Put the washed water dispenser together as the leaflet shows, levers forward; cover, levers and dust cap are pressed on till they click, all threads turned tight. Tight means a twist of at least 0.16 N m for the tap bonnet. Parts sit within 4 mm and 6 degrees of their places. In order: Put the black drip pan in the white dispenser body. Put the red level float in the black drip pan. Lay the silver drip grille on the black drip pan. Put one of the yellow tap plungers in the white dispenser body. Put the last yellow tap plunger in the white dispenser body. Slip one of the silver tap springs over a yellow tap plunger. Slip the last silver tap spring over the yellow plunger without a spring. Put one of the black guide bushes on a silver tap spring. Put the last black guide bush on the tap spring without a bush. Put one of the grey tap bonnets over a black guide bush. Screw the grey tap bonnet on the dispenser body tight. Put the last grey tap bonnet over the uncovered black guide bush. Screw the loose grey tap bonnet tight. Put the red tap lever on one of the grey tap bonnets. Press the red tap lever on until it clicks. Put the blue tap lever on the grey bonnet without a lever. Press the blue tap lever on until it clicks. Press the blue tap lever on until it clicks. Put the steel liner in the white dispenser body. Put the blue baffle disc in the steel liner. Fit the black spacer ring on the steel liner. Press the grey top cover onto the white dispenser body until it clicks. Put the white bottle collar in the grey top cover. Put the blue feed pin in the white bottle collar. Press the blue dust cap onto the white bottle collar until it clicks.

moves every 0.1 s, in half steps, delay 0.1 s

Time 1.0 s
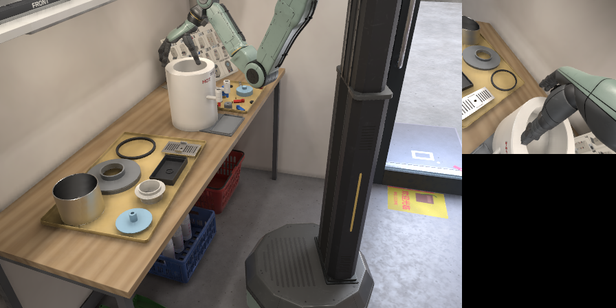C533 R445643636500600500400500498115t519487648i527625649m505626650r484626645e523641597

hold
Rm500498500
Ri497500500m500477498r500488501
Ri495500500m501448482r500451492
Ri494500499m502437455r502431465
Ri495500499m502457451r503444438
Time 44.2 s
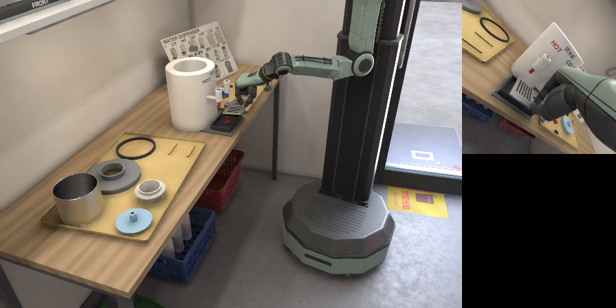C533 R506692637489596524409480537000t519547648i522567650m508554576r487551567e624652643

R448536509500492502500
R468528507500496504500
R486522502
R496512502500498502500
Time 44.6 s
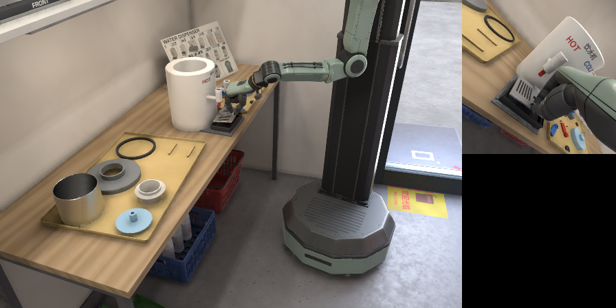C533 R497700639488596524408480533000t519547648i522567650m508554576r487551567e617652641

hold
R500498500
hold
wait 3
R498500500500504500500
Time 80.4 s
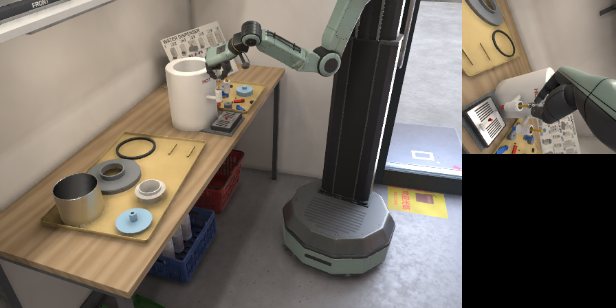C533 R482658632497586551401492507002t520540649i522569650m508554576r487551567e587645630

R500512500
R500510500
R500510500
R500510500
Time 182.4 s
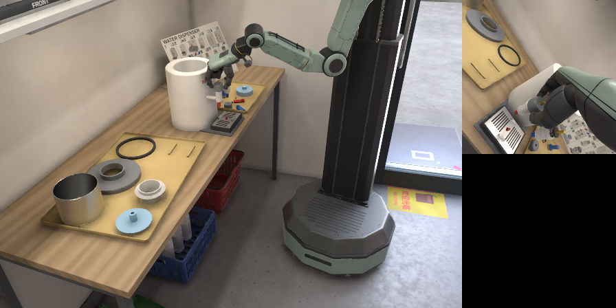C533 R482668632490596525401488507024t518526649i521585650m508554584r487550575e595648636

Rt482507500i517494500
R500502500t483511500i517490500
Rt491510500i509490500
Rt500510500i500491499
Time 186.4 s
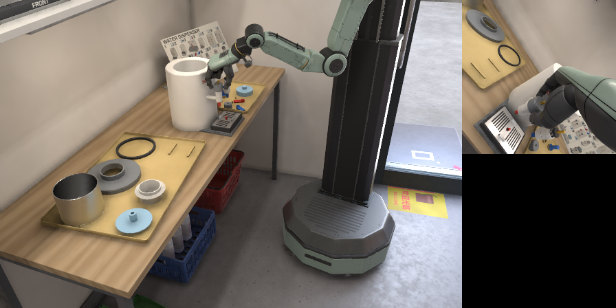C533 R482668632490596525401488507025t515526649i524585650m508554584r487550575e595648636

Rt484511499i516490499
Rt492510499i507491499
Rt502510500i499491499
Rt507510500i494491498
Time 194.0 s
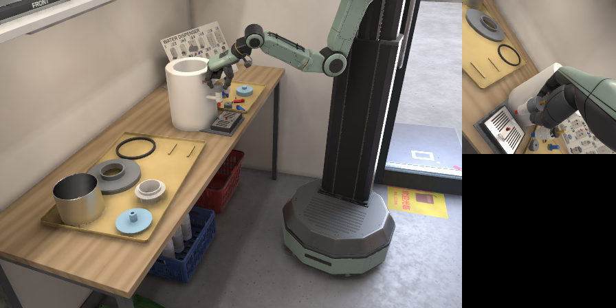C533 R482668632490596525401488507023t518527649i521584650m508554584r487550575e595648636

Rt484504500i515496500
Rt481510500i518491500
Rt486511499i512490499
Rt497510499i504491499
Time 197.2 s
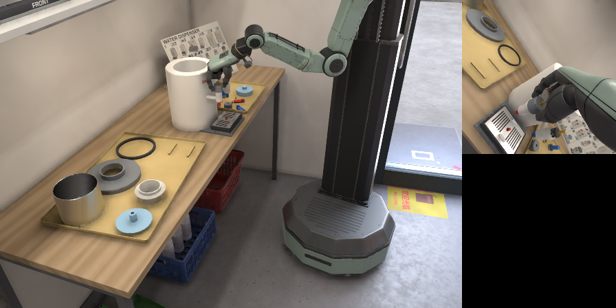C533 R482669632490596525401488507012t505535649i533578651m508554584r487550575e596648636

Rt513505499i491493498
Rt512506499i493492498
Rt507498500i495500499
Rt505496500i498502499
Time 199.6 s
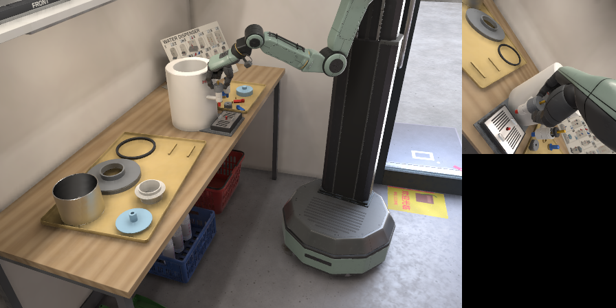C533 R482669633491596525401489507017t515531649i521582650m508554584r487550575e596648636

Rt502494500i501504499
Rt494498500i507502500
Rt485503500i514497500
Rt481509500i518491500
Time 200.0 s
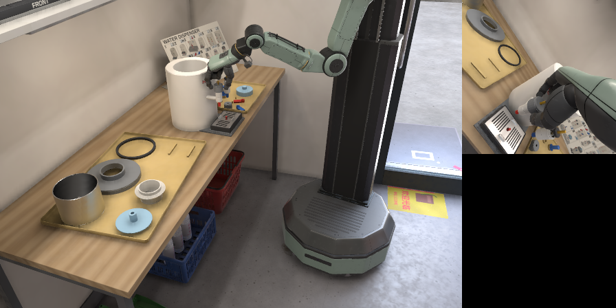C533 R482669632490596525401488507025t513526649i526586650m508554584r487550575e596648636

Rt485511499i514490500
Rt495510500i506491500
Rt503510500i497491499
Rt508510500i494490498
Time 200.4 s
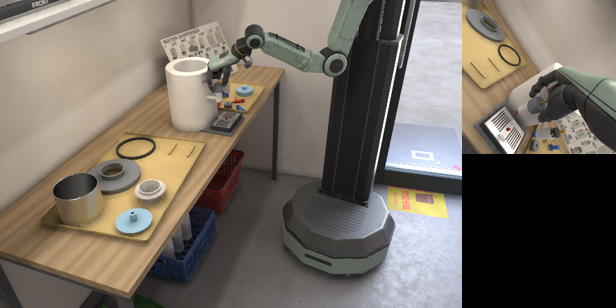C533 R482669632490596525401488507008t497537649i542574650m508554584r487550575e596648636

Rt509506501i495493499
Ri495494499
Rt508504500
Rt508504500i494494498
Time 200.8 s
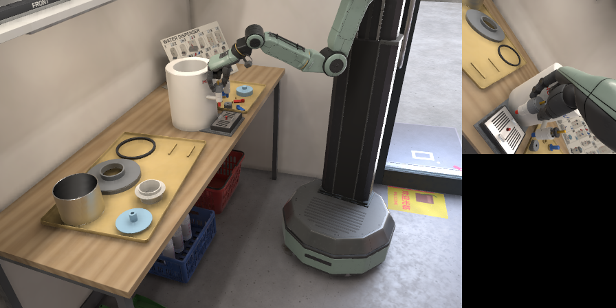C533 R482668632490596525401488507006t500538649i539574651m508554584r487550575e596648636

Rt509504499i494495497
Rt509503499i493495497
Rt510504499i493495497
Rt510504500i494494498
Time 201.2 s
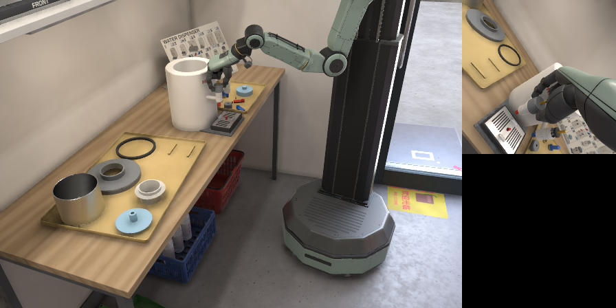C533 R482669632490596525401488507011t504536649i534577650m508554584r487550575e596648636

Ri495493498
Rt503497500i498500500
Rt501495500i500503500
Rt500495500i502504499
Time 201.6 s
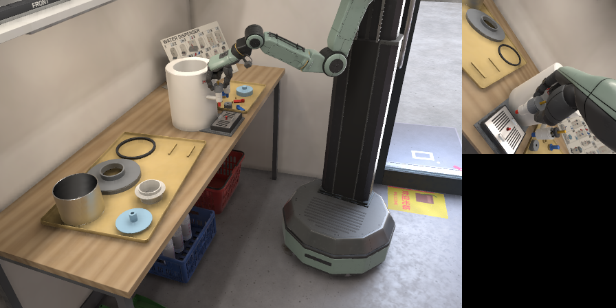C533 R482669632490596525401488507016t508532649i530580651m508554584r487550575e596648636

Rt497498500i503502499
Rt493502500i507498500
Rt490506500i509494500
Rt491508499i509492500
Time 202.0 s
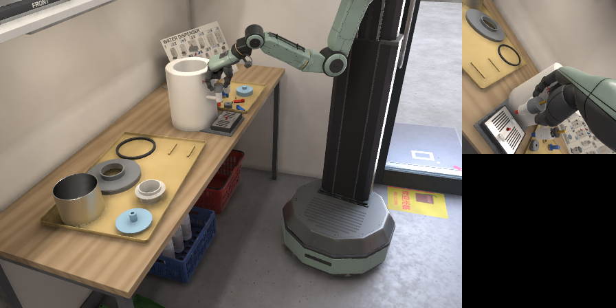C533 R482669632490596525401488507020t504529649i534582650m508554584r487550575e596648636

Rt496507500i504493500
Rt502508500i498493499
Rt507509500i494491498
Rt508509500i494491498
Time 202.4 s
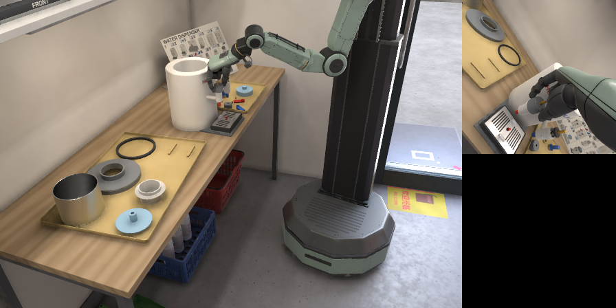C533 R482669632490596525401488507007t497538649i541573650m508554584r487550575e596648636

Rt508505501i495493499
Rt508504501
hold
R500502500t507505500i496493498
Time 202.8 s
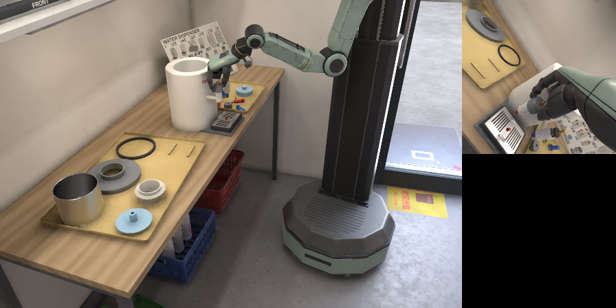C533 R482668632490596525401488507006t500538649i539574651m508554584r487550575e596648637

hold
Rt507505500i496493498
Ri495494498
hold
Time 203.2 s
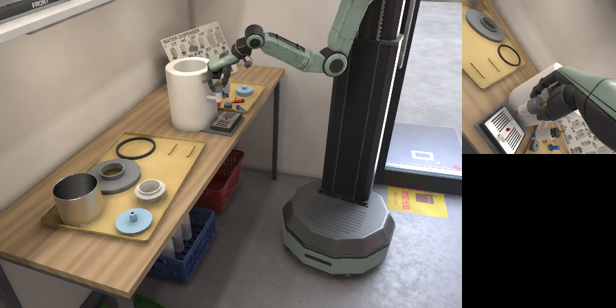C533 R482669632490596525401488507007t502538649i538574651m508554584r487550575e596648637

hold
Rt503505499i498494497
Rt499500500i502498499
Rt496497500i504502499
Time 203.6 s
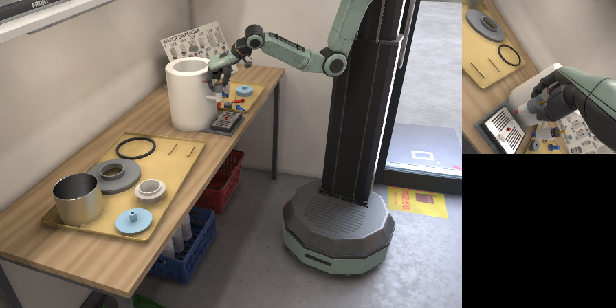C533 R482669632490596525401488507008t502537649i537576650m508554584r487550575e596648636

Rt498495500i501504500
Rt505493500i495507500
Rt513491500i487508500
Rt516493500i484506500
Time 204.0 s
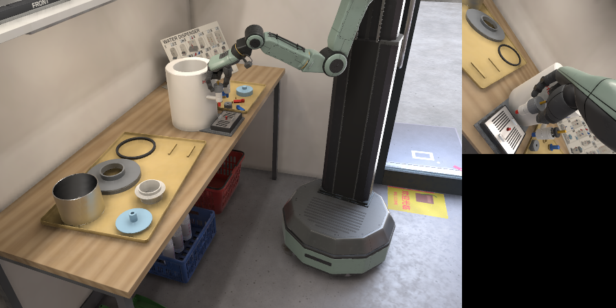C533 R482669632490596525401488507017t503531649i535581650m508554584r487550575e596648636

Rt498501500i501499500
Rt501500500i498501500m500499503r500499501
Rt507499499i493502499m500499505r500498504
Rt511497499m500499505r500498504
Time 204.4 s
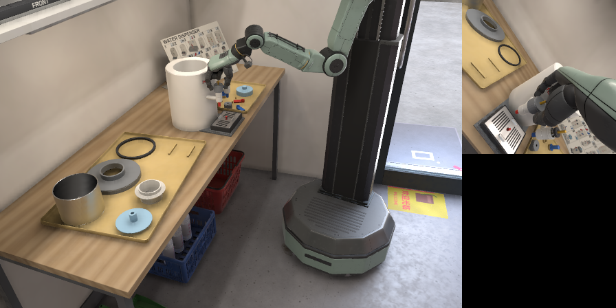C533 R482669632490596525401488507022t510528649i527585650m508553586r487550576e596648636

hold
Rt502497500i499501500
hold
Rt500499500
hold
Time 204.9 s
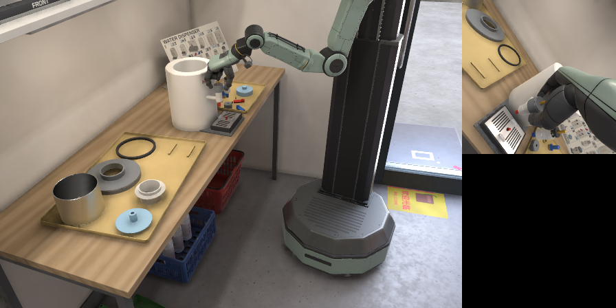C533 R482669632490596525401488507027t519524649i520588650m508552590r487548579e596648636

R502498500500494502500
R504496500500482506500
R504498498500468506500
R504498500500458504500
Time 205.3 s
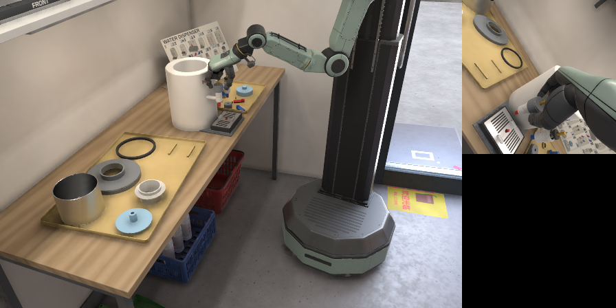C533 R482668632486596524401486497027t519524649i520588650m508552590r487548579e598649637

R504500502500452500500
R502502504500448500500
R500500504498448500500
R500498504498450500500
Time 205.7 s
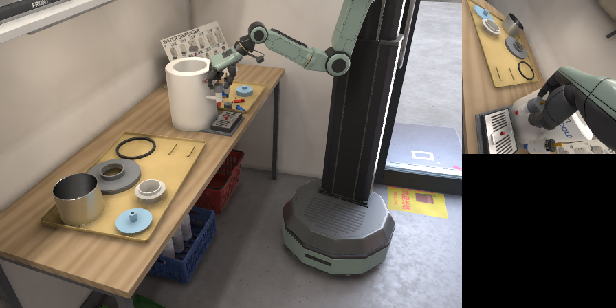C533 R482668632477596518409485461027t519524649i520588650m508552590r487548579e601650641

R500498502498454500500
R502500502498462500500
R500500502500472500500
hold
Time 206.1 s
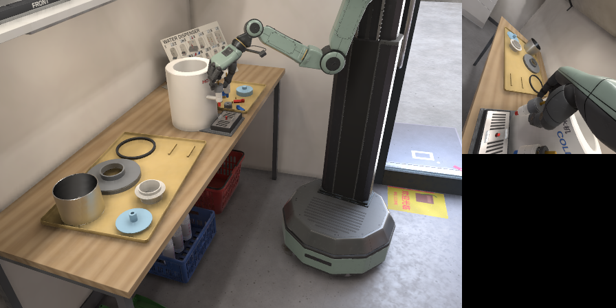C533 R482668632472596509426485434027t519524649i520588650m508552590r487548579e597649644

hold
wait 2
Rt500503500i500499500
Rt500505500i500497500
Rt500505500
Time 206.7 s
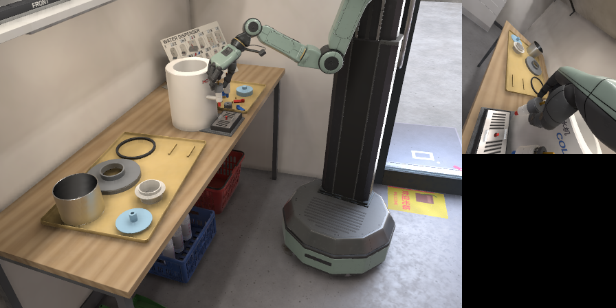C533 R482668632472596508428485432026t519525649i520587650m508552590r487548579e596648644

Rt500504500i500497500
Rt500499500i500497500
Ri500497500
Ri500496500
Rt500507499i500496499m500500499
Rt501514497i501489497m500500496r500500497
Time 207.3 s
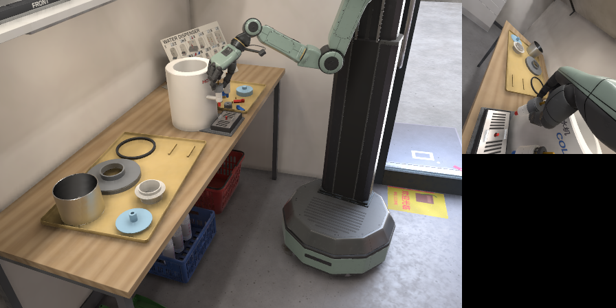C533 R482668632472596508428485432021t519527649i520583650m508552590r487548579e596648644

Rt502520495i503483495r500500496
Rm500500496
Rt501518496m500500496r500500497
R502500500500506498500m500500496r500500497
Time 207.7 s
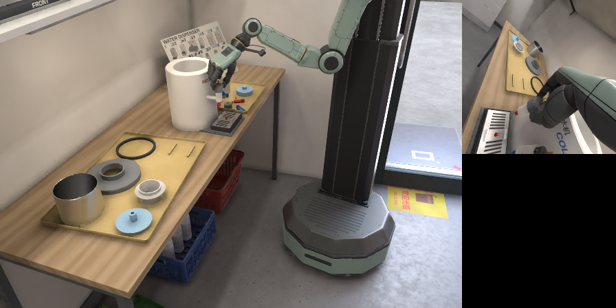C533 R482668632472596508428485432017t520531648i521582649m508552585r487548576e596648644

R502500498498518498500m500500496r500500497
R502502498498532500500i502483496m500500496r500501497
R500500498500542500500t504517496m500500496r500501497
R500502498502548500500
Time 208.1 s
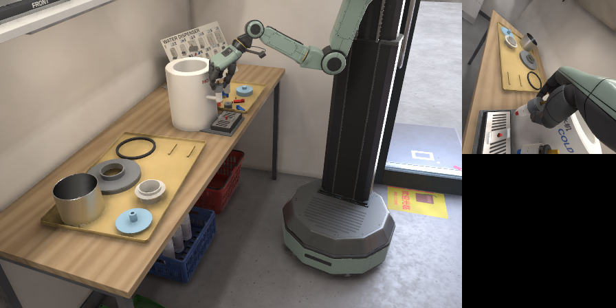C533 R482668632475596512417485446017t518531648i521582649m508553579r487549571e598649643

R500502496500552500500m500501497r500501497
R500500496500552500500
R498500498502550500500
R498500498502546500500r499502499
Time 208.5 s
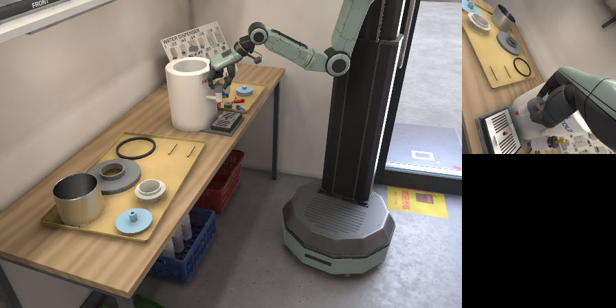C533 R482668632482596520403485482017t519531648i520582649m508553576r487550568e601649640

R500500498500540502500
R500500500500528502500
R500500500502514500500
hold
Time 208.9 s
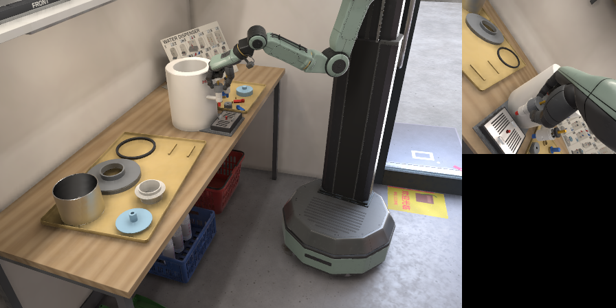C533 R482668632487596524401485507017t519531648i521582649m508554576r486552567e598649637

hold
Rt503514497i502486497
Rt501505499i500495499
Rt500499500i500501500
hold
Rt500499500
Rt500499500i500500499
Rt500497500i500502500
Rt500496500i500503500
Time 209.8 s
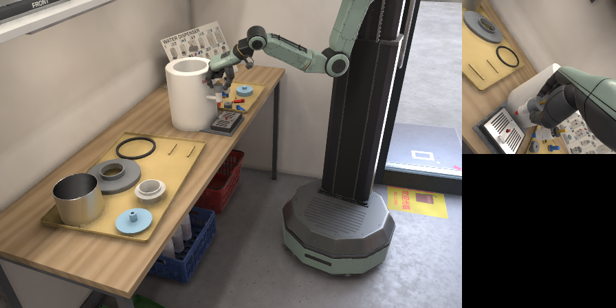C533 R482668632487596525401485508021t519529648i520585649m508554576r486552567e598649637

Rt500497500i500503500
Rt500497500m500499506r500498505
Ri499500500m500499507r500499506
Rt501499500m500500507r501499506
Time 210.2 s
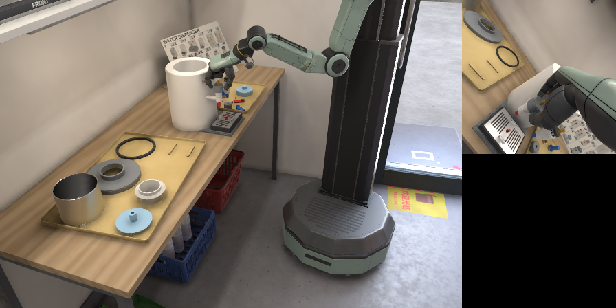C533 R482668632487596525401485508026t519525648i520588649m508553579r486550570e598649637

R500500500500498500500m500500507r501499506
R502500500500486500500i500500501m500500506r500499505
R502500500500474500500m500500503r500499504
R502500502500462500500m500500502
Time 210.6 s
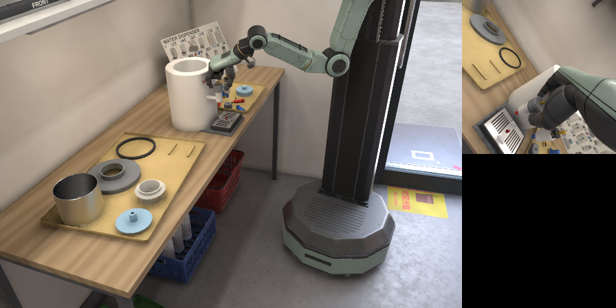C533 R482668632485596524401485500026t519525648i520588650m508552588r486549578e599649637

R504500504500454500500
R502500502498450500500
R500500502498448500500r500500501
R502500504500450500500
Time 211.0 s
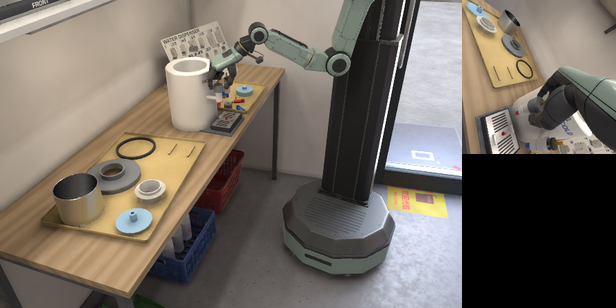C533 R482668632478596518407485466026t519525648i520588650m508552589r487549579e601650640

R502500504500452500500
R500500502498458500500
R500500502498466498500
R500500502500480498500
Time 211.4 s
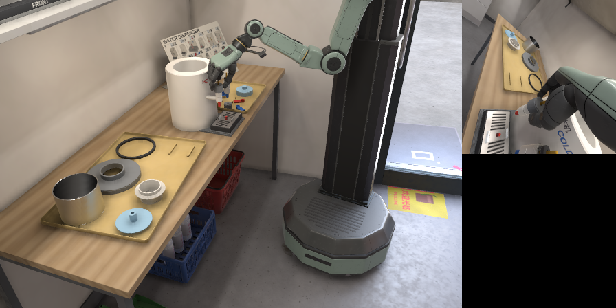C533 R482668632473596509425485436026t519525648i520588650m508552589r487549580e598649643

hold
hold
R502500500498500500500
hold
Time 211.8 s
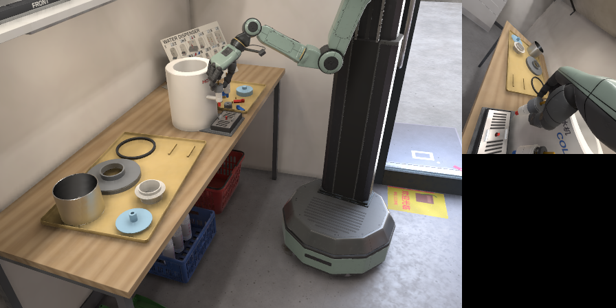C533 R482668632473596508428485432026t519525648i520588650m508552589r487549580e596648644

R500500500t500502500i500495499
Rt500504500i500494499
Rt500504500i500495500
Rt500504500i500496500
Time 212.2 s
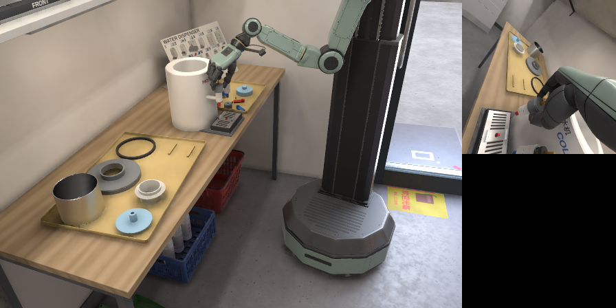C533 R482668632473596507429485432023t520526648i520584650m508552589r487549580e596648644

Rt500503500i500501500
Rt500501500i500497500
Rt500507499i501490498m500500498r500500498
Rt501514497i503483496m500500496r500500496
Rt501517496i503481495
Rt502518496i503480495m500500496r500500497
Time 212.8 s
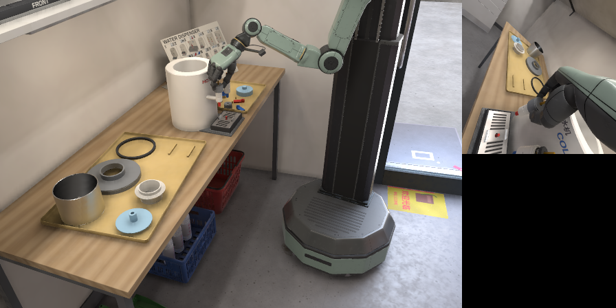C533 R482668632473596507428485432017t519530648i520581650m508552586r487549577e596648644

R502500500500506500500m500500496r500500497
R500500498500520500500m500500496r500500497
R500500498500532500500m500500496r500500497
R500500498500542500500t502518495m500500496r500501497
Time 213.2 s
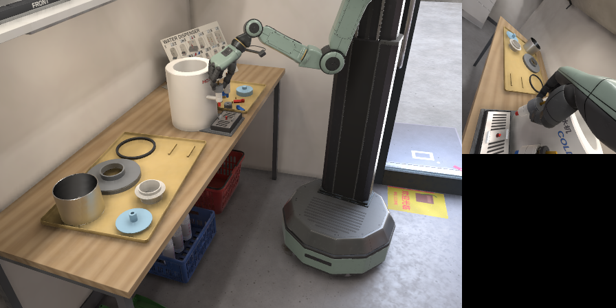C533 R482668632474596509424485437017t519530648i520581650m508552582r487549574e597649644

R500502498500548500500
R500502498502552500500m500501497r500501497
R498500498502552502500
R498500498500550502500m500501498r500501498
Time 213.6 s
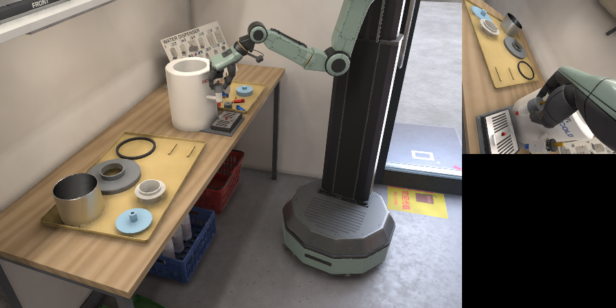C533 R482668632480596519405485472017t519531648i520581650m509553577r487550569e600649641

R500500498500546500500
R500500500502540500500
R500500502502528500500t505517496r500501499
R502498502500514500500
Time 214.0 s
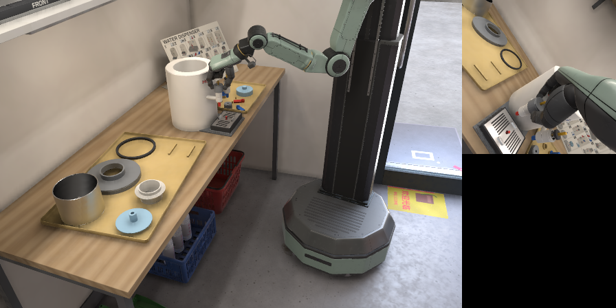C533 R482668632486596524401484504018t517531648i521581650m509554576r487551568e599649637

R502498502t507518496
hold
hold
Rt504510498i501489497
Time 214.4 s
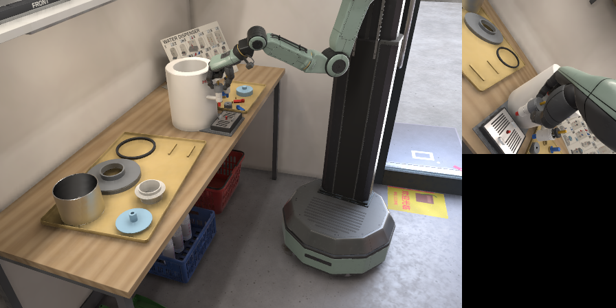C533 R482668632486596525402484507018t517530648i521581650m509554576r487552567e598649637

R502498502t500501500i500499500
Rt500499500i500501500
R502496502
R502484502t500499500i499500500
R500470500t500499500
R500464500t500496500i500503500
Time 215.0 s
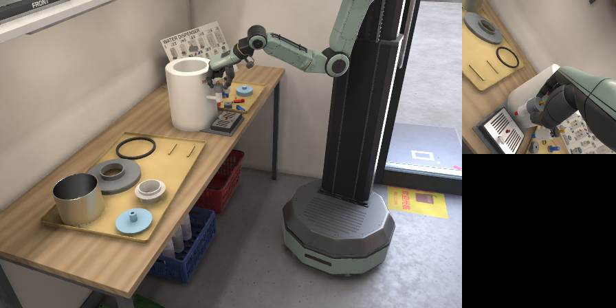C533 R482668632487596525402484507021t517529648i521584651m509554576r487552567e598649637

R502462500t501492500i500508499m500499506r500498505
R506458504t502493500i499508499m500499507r500499506
R514454514m499500507r500499506
R533458539m499500507r500499506
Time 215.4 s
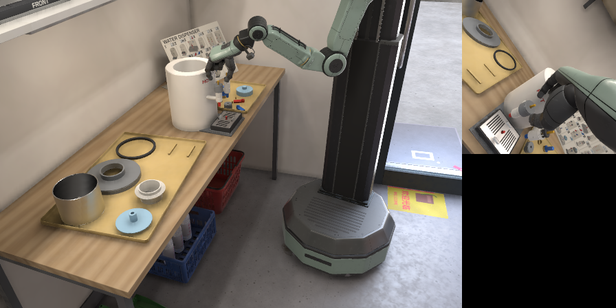C533 R483658632486596525402484507030t518522648i520590650m509553581r487550572e595648636

R552470565500502498500t501499500m500500506r500498505
R554492589496506498500m500500505r500499504
R545514603492510500500
R529540605490514500500m500500501
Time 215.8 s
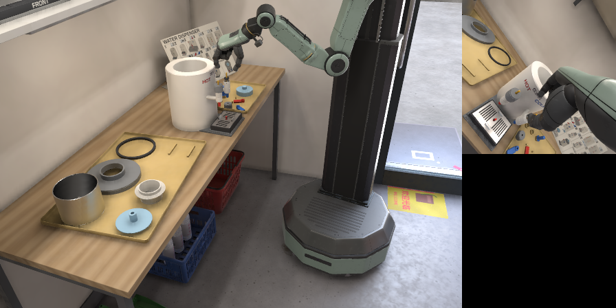C533 R492652646487596524402485509033t519521648i519592650m508553588r487549578e600649640

R515560600490516500500r500500501
R500576590490518500500
R492588578488518502500
R486598566488518504500
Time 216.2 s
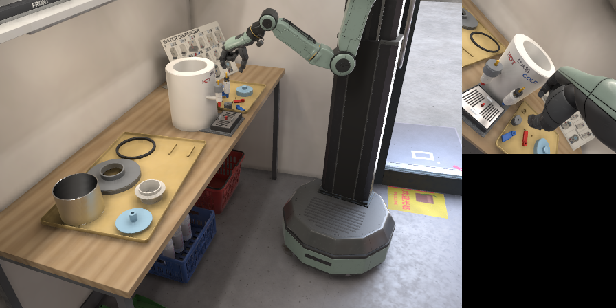C533 R497662665489598517403485520033t519520648i519592650m508553589r487549579e608651644

R482604557490518504500
R479606545490516504500
R481602533492514504500
R486588518494512504500
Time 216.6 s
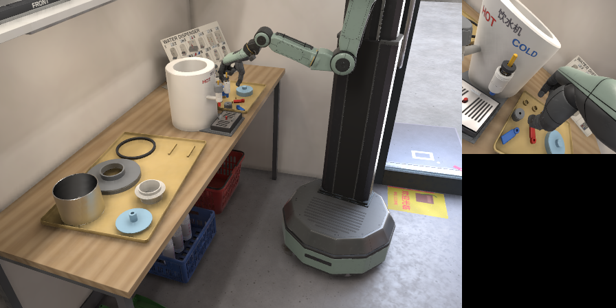C533 R493687680489599508408487536033t519520648i519592650m508553589r487549580e610651645

R492570508496508504500
R496552502
R498536500
R498518498
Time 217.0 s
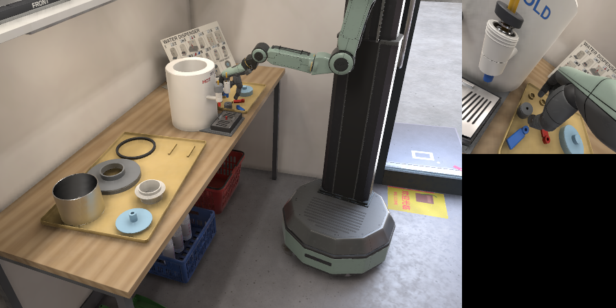C533 R491703683487599505410487542033t519520648i519592650m508553589r487549580e609651646

R500506498
hold
hold
hold
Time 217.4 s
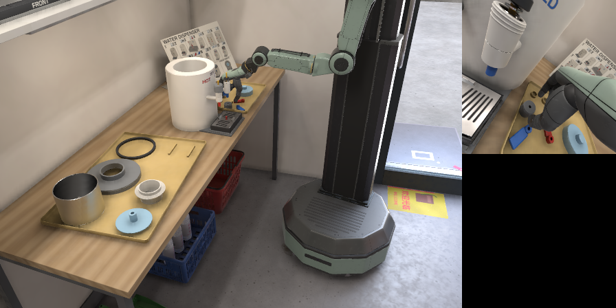C533 R491705683487599505410486542033t519520648i519592650m508553589r487549580e609651646

hold
hold
R498512498500508500500
R496524494502516500500
R496528492502514500500
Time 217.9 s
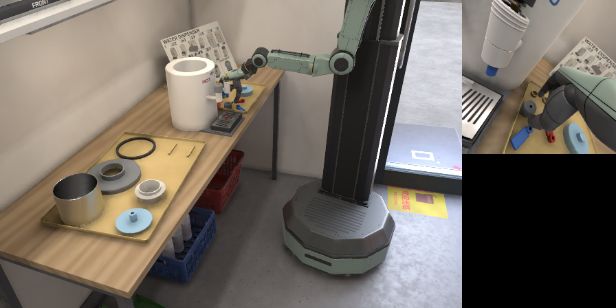C533 R490707683487599506412486546033t519520648i519592650m508553589r487549580e609651646

R496526494
R496522496500502500500
R498518496
R498510498
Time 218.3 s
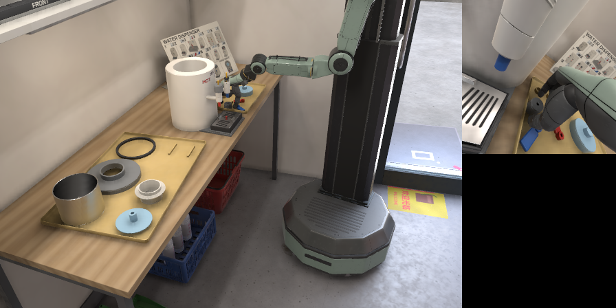C533 R489713682488599507414486550033t519520648i519592650m508553589r487549580e607651645

hold
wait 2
R502500500
hold
hold
